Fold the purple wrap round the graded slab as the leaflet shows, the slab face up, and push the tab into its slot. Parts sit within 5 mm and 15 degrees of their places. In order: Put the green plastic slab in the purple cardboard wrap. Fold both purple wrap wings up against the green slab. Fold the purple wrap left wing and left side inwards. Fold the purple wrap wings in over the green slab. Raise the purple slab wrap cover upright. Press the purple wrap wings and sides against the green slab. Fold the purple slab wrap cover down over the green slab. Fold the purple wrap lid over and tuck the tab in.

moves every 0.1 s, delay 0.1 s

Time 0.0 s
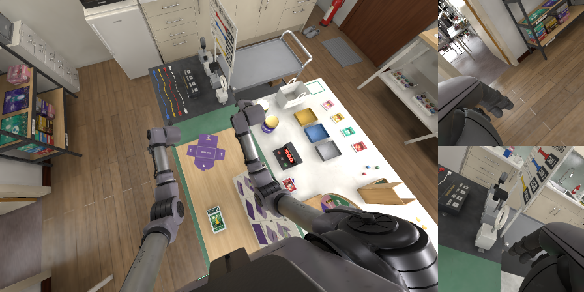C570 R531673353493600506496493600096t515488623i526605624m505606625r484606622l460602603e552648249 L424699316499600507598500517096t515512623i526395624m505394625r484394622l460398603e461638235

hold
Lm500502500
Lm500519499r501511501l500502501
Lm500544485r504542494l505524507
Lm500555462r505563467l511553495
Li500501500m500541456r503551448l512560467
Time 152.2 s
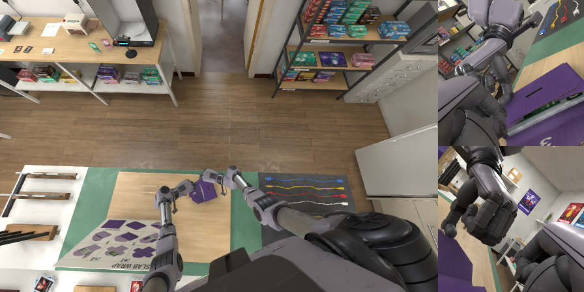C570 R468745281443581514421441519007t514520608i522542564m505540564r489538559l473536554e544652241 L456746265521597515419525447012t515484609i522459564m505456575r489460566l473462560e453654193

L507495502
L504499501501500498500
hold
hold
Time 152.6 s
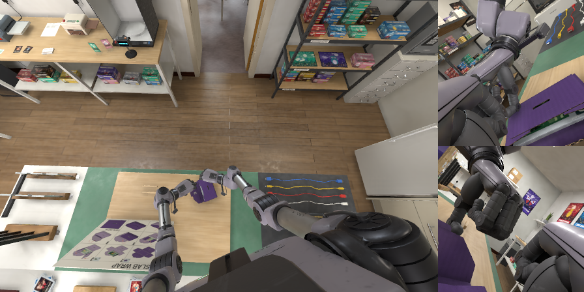C570 R468745281443581514421441519006t514520608i522542564m505540564r489538559l473536554e544652241 L458744266526595518421532448011t515483608i522459564m505456575r489460566l473462560e453654193

L498504498499500502500t500496500i499502515
L494508497497500504500t500494500i500483547m500500498r500500499l500500499
L490510495r500500498l500500498
L488510494i501483526m500500497
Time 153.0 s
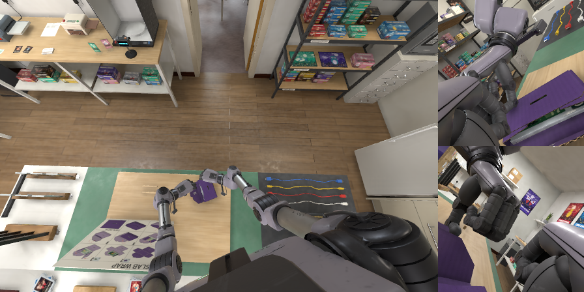C570 R468745281443581514421441519006t514520608i522542564m505540564r489538559l473536554e544652241 L456746265523596516420528447006t515480608i521461583m505456574r489460566l473462560e452654193

L486508491502500498500t500496499i500499503
L485505488503500495500t500496499i500500498r500500499l500500499
L486503484504500493500t500495499i500500498m500500499
L488503484505500493500t500496499i500499499m500500498r500499498l500499498
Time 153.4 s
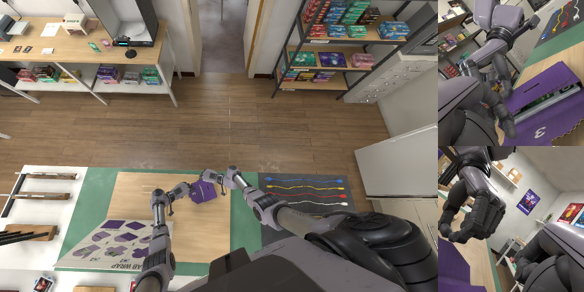C570 R468745281443581514422441519006t514521608i522542564m505540564r489538559l473536554e543652241 L451749261527595517421532448009t516475607i522446608m505456571r489460564l473462558e445654195

L491503485504500493500t500499501i501494502m500500503r500500503l500500502
L493502488504500494500t500497501
L497501492503500496500t500497500i500499500r500500503
L498501495501500498500t501492498i500507497m500500498r500500498l500500499
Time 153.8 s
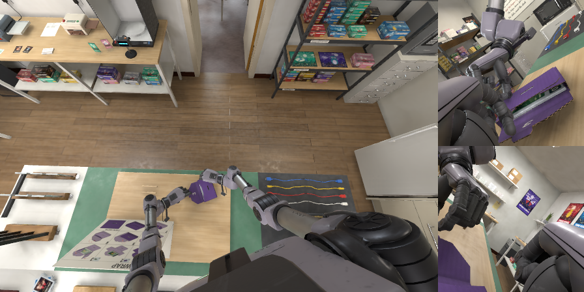C570 R468745281443581514422441519006t514521608i522542564m505540564r489538559l473536554e544652241 L447750256536590524425543450008t516472608i522441609m505456573r489460565l473462558e437652197

L500500498t500498501i500499501m500500501r500500501l500500501
Lm500500501r500500501l500500501
Ll500500501
hold
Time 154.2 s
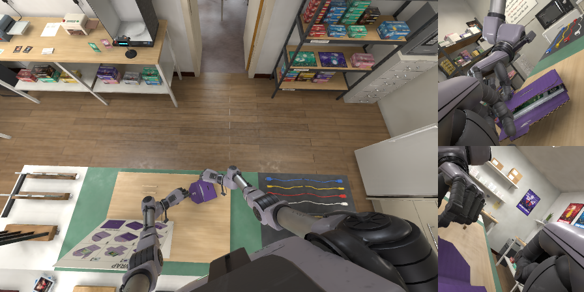C570 R468745281443581514422441519006t514521608i522542564m505540564r489538559l473536554e544652241 L447750254537589525426545451003t516467608i522441609m505456574r489460566l473462559e436652197

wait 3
L500501499
L501501499
hold
hold
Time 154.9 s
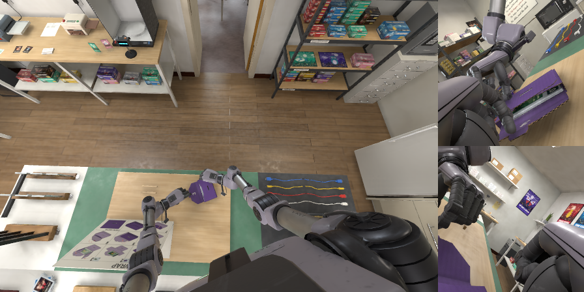C570 R468745281443581514422441519006t514521608i522542564m505540564r489538559l473536554e544652241 L447750254537589525426545451005t516468609i522439610m505456574r489460566l473462560e436652198

hold
L504502501500496500500
L508504502500492500500
L510505502500491500500
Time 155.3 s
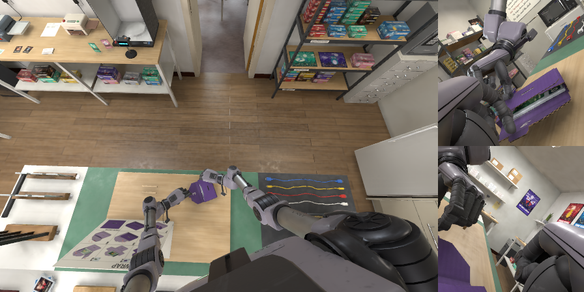C570 R468745281443581514422441519006t514520608i522542564m505540564r489538559l473536554e544652241 L448751255537589526428545448005t516468609i522439610m505456574r489460566l473462560e437652197

L508505502500493500500
L506504502501495500500
L506503501500497501500
L504503500495500505500
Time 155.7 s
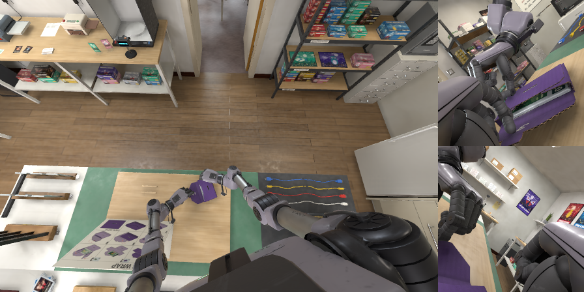C570 R468745281443581514422441519006t514521608i522542564m505540564r489538559l473536554e544652241 L451753256534589530433545441005t516468609i522439610m505456574r489460566l473462560e440653194

L502503501491502509500
L500503500490502512500
L501503500490502513500t500499499
L501504500490502513500
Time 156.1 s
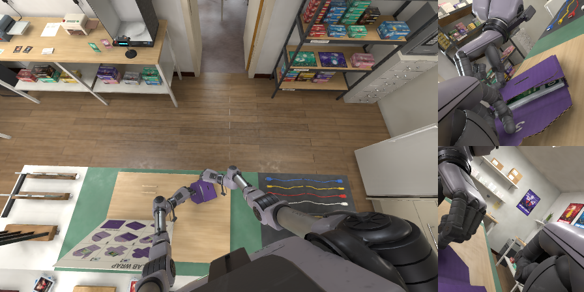C570 R468745281443581514422441519006t514521608i522542564m505540564r489538559l473536554e544652241 L451754256521596517426527438006t516469609i522439610m505456574r489460566l473462560e447654190

L501504500490502513500
L501503500490502512500
L502502500491502511500t500498499
hold
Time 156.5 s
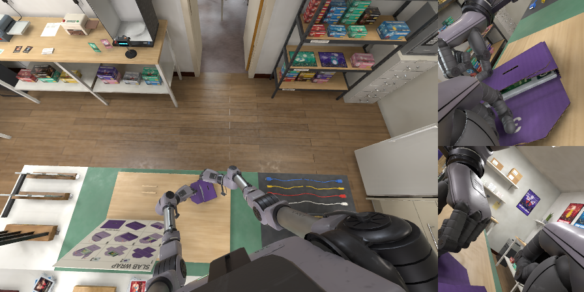C570 R468745281443581514422441519006t514521608i522542564m505540564r489538559l473536554e543652241 L451755256504600503422505438006t515469609i522439609m505456574r489460566l473462560e456654190

Lt500497499
hold
hold
hold
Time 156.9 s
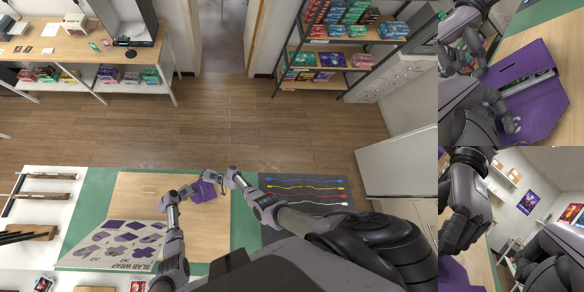C570 R468745281443581514422441519005t515521608i522542564m505540564r489538559l473536554e543652241 L451755256501600500421501438005t515468609i522440609m505456574r489460566l473462560e459654191

Li500499501
hold
L501501500499500501500
L502500500498501502500t500497499i500499502
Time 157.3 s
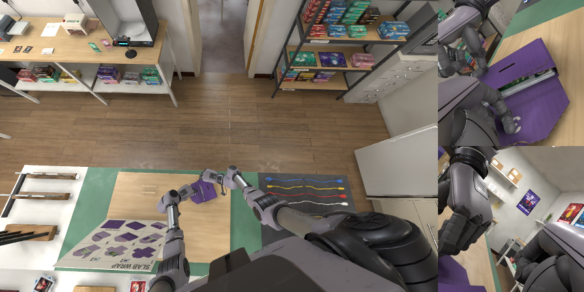C570 R468745281443581514422441519006t514521608i522542564m505540564r489538559l473536554e544652241 L451755256500600500421500439005t515468609i522440609m505456574r489460566l473462560e459654190

L504499501498502503500
L506500501500502501500
L507501502502502498500
L508501502503503496500t501496498
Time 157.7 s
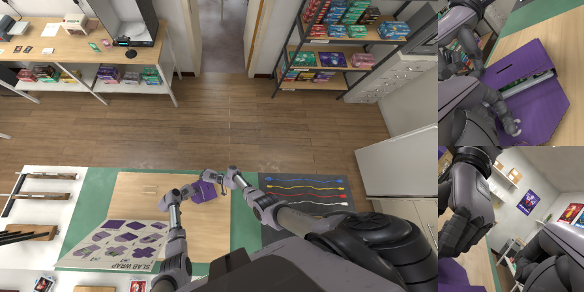C570 R468745281443581514422441519006t514521608i522542564m505540564r489538559l473536554e544652241 L452755256498600499420498441006t515469609i522440610m505456574r489460566l473462560e461654191

L508501502503502496500
L507501502502501496500t502493497i500499500
Lt503491496i500500499
Lt503489496
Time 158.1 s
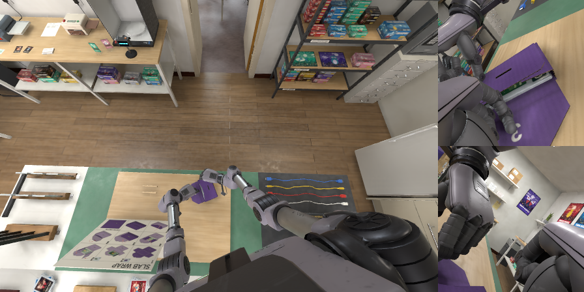C570 R468745281443581514421441519006t514520608i522542564m505540564r489538559l473536554e544652241 L454756257503600502418504443011t514474610i522439611m505456574r489460566l473462560e459654192

Lt503488495
Lt503487495
Lt503486495
Lt504485495
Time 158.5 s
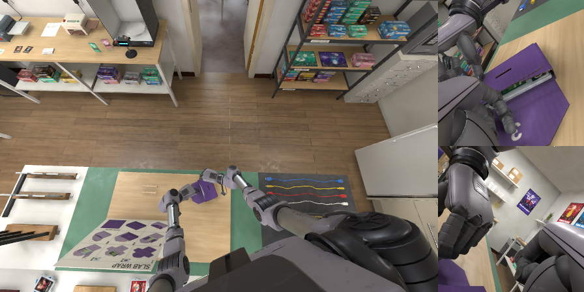C570 R468745281443581514421441519006t514520608i522542564m505540564r489538559l473536554e544652240 L454756256503600502418504443010t514473609i522439610m505456574r489460566l473462560e459654192

L505498503501500498500t503488495i500497500
L505495504501502498500t504492495i501493500
L505492505502503498500t503497496i501490500
L505488504502502496500t502502497i501489500
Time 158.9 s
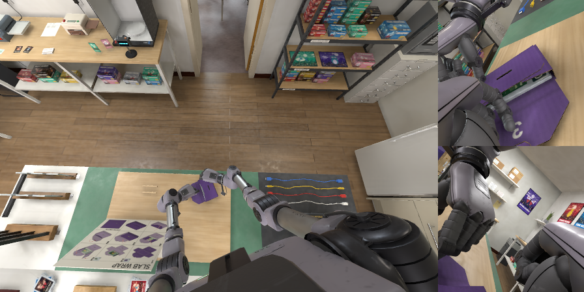C570 R468745281443581514421442519006t513520608i522542564m505540564r489538559l473536554e544652240 L454754257504600503417505445012t517472608i523434610m505456574r489460566l473462560e459654192

L504485503502500495500t501503499
L503485502503500495500t499505500
L499486498504500495500t499505501
L493490495503500495500t498506501
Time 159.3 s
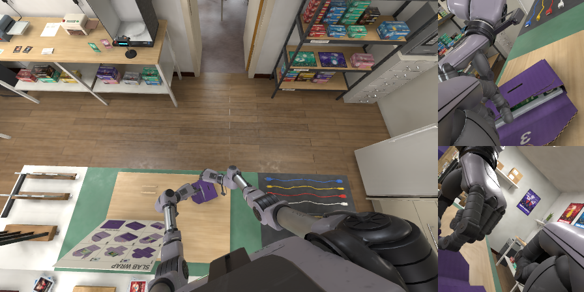C570 R468745281443581514421441519006t514521608i522542564m505540564r489538559l473536554e543652241 L455748258511599507417513446021t518477607i523425610m505456574r489460566l473462560e458654189

L490496492502500495500t498505501
L489504491502500497500
L491509491502500498500
L494510494
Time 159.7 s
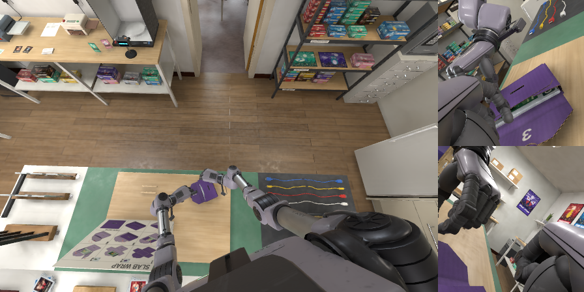C570 R468745281443581514422441519006t514521608i522542564m505540564r489538559l473536554e544652241 L451748255517598511418520447027t516482608i523425610m505456574r489460566l473462560e453654186

L497508496
L499505497
hold
hold
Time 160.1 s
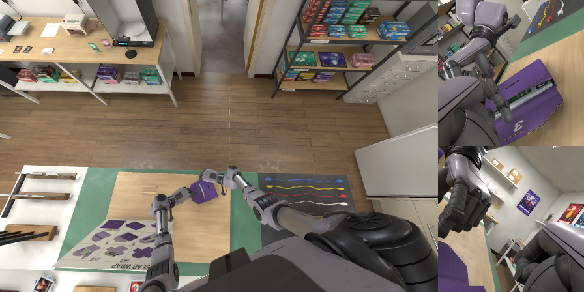C570 R468745281443581514422441519006t514520608i522542564m505540564r489538559l473536554e544652241 L450750254517598512418521447027t515482608i523425610m505456574r489460566l473462560e450654187

Li500501500
Li499508503
Li499512497
Li499514494
Li499513493
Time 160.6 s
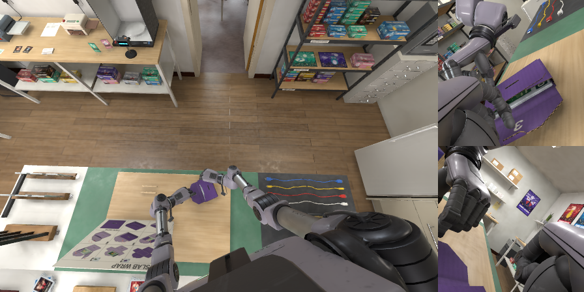C570 R468745281443581514422441519006t514520608i522542564m505540564r489538559l473536554e544652241 L450750254517598511418521447022t515482608i523435609m505456574r489460566l473462560e450654187

Li499512492
Li499511491
Li499510491
Li499509490
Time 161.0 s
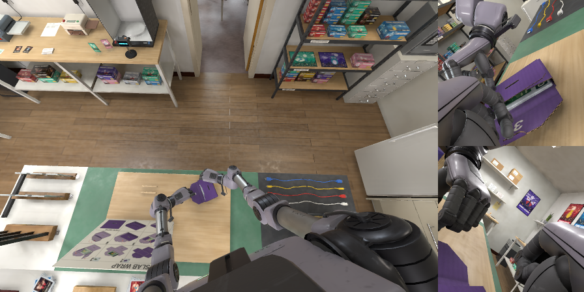C570 R468745281443581514422441519006t514521608i522542564m505540564r489538559l473536554e544652241 L450750254517598511418521447014t515482608i521450598m505456574r489460566l473462560e450654187

Li500508490
Li500507489
Li500506489
Li500505489
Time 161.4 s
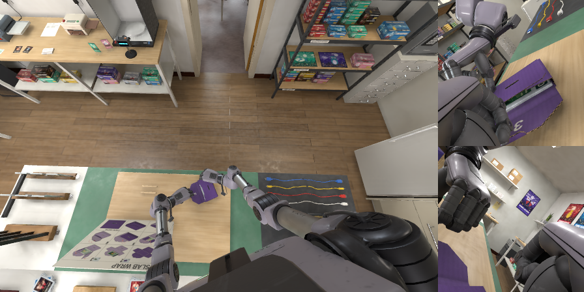C570 R468745281443581514422441519006t514521608i522542564m505540564r489538559l473536554e544652241 L450750254517598511418521447009t515482608i521460585m505456574r489460566l473462560e450654187

L500499500500499499500i500504489
L502496502501495498500i500502491
L503493504503491496500i500500493
L505492504504489494500i500498495
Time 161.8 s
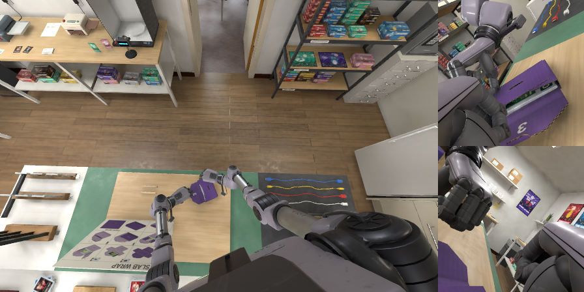C570 R468745281443581514422441519006t514521608i522542564m505540564r489538559l473536554e544652241 L451749255519597514421523443007t515482608i521465572m505456574r489460566l473462560e451654186

L505492505505489494500i500497496
L508493505508491492500i500497496
L510495505510493490500i500497496
L507501503508495492500i500497497
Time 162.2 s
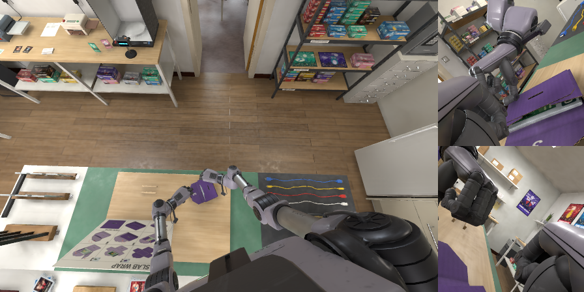C570 R468745281443581514422441519006t514521608i522542564m505540564r489538559l473536554e543652241 L454746258527593526434537435009t515482608i521461566m505456574r489460566l473462560e451654181

L503507501505497495500
L500509499
L500509499
L501508499i500499500
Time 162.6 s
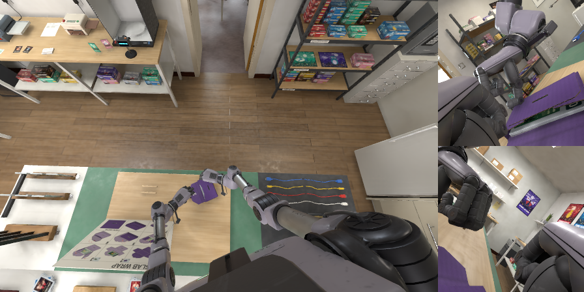C570 R468745281443581514422441519006t514521608i522542564m505540564r489538559l473536554e544652241 L456748259531589533439546435010t515482608i522459564m505456574r489460566l473462560e447654184

L501507500
L501504500
L503502500
L504502501499500501500
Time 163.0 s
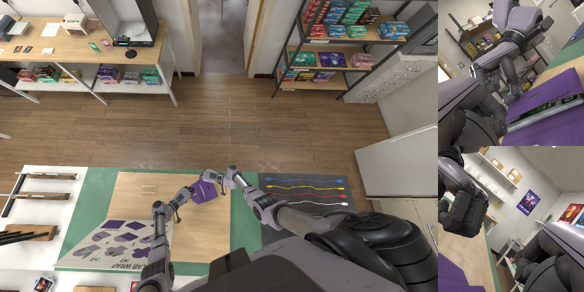C570 R468745281443581514422441519006t514521608i522542564m505540564r489538559l473536554e544652241 L456750259531589533439546435010t515482608i522458564m505456574r489460566l473462560e446654187

L504503501498500502500
L505504501498501502500
L506505501497501502500
L506505501497502502500
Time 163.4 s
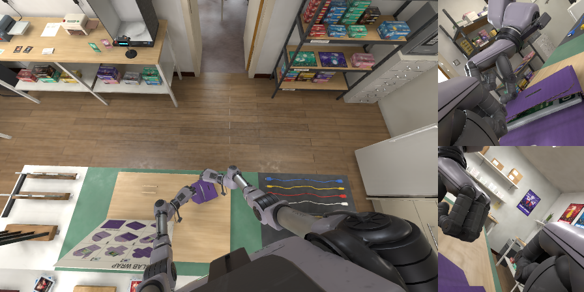C570 R468745281443581514422441519006t514520608i522542564m505540564r489538559l473536554e544652241 L457752259529591530437542435011t515482608i522458564m505456574r489460566l473462560e448654187

L503503501497502503500
hold
L500500499499501501500
L500496499499502502500
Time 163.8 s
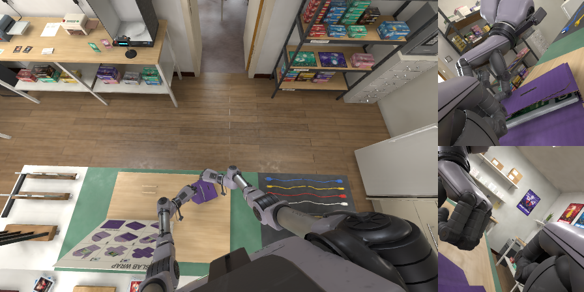C570 R468745281443581514422441519006t514521608i522542564m505540564r489538559l473536554e544652241 L458753260527593526434537435011t515483608i522458564m505456574r489460566l473462560e451654189

L501490499498502503500
L500486498496503503500
L497485497495504504500
L492491494495504505500
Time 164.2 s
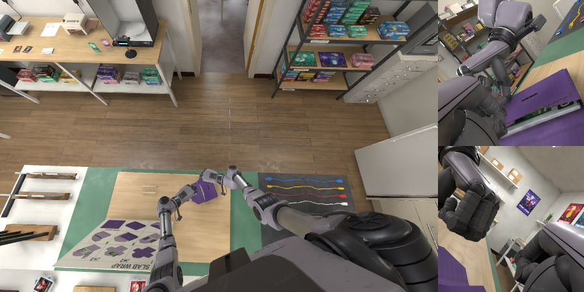C570 R468745281443581514422441519006t514521608i522542564m505540564r489538559l473536554e543652241 L458748259524595521430532436010t515482608i522458564m505456574r489460566l473462560e454654185

L490500491496504506500
L491510490496504506500
L494515492496503505500
L498511495497501503500
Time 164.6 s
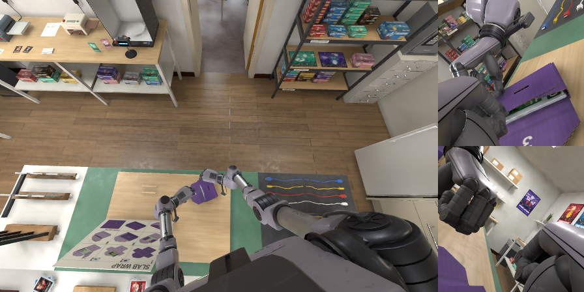C570 R468745281443581514422441519006t514521608i522542564m505540564r489538559l473536554e544652241 L454749255516598514424521439010t515482608i522458564m505456574r489460566l473462560e455654183

hold
hold
hold
Li499503504
Li500502505
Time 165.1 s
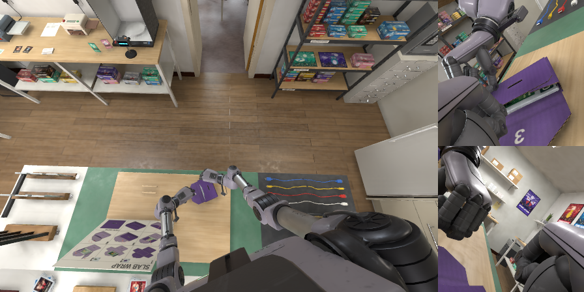C570 R468745281443581514422441519006t514521608i522542564m505540564r489538559l473536554e544652241 L454751255515598512423519439010t515482608i522458564m505456574r489460566l473462560e455654185

Li500502505
Li500502505
Li500503504
Li500503504
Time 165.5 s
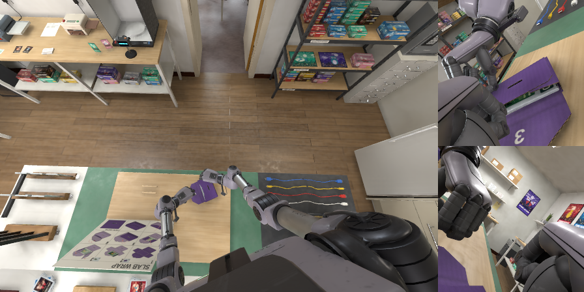C570 R468745281443581514422441519006t514521608i522542564m505540564r489538559l473536554e544652241 L454751255515598512423519439009t515482608i521461570m505456574r489460566l473462560e455654184

Li500502504
Li500502505
Li500502505
Li500502505
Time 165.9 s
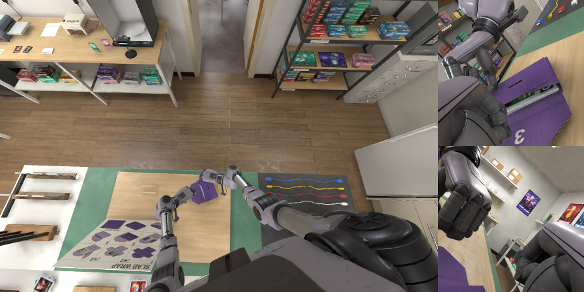C570 R468745281443581514422441519006t514521608i522542564m505540564r489538559l473536554e544652241 L454751255515598512423519439007t515482608i521464576m505456574r489460566l473462560e455654184

Li500502505
Li500501505
L499500500501500499500i500501505
L498501501503499496500i500501505
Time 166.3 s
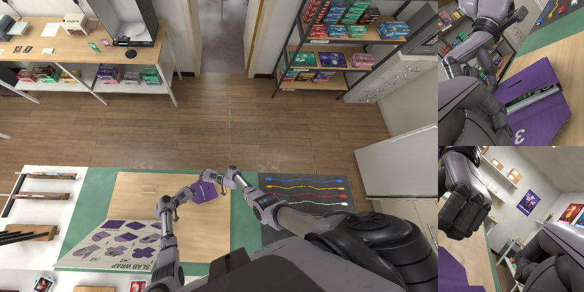C570 R468745281443581514422441519006t514521608i522542564m505540564r489538559l473536554e544652241 L454751255515598512423519439006t515482608i520467583m505456574r489460566l473462560e455654185

L497502502505497493500i500501505
L497502501507498492500i500500505
L498501499507499492500i500500505
L498501499505499494500i500500505
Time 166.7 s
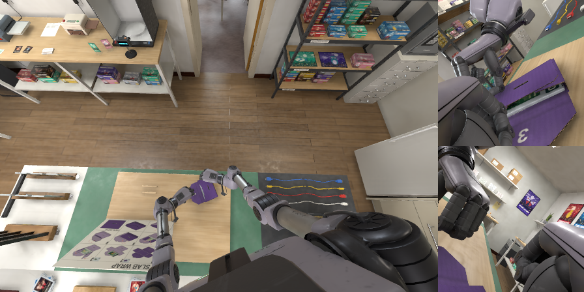C570 R468745281443581514422441519006t514521608i522542564m505540564r489538559l473536554e544652241 L454752256523595519427530438005t515482608i520468589m505456574r489460566l473462560e450654186

L500501499503500496500i500500505
L500501499i500499505
Li500499505
Li500499505
